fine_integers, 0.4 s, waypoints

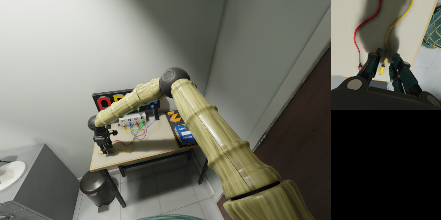R 684 286 43, 1 3 -100, -100 3 0, 30. Camera 136 -11 755, 78 -11 -62, -14 -99 0
68351,28599,4276,-21674,22416,251,2960

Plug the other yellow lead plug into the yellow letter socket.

68354,30291,1808,-21689,22368,375,2960
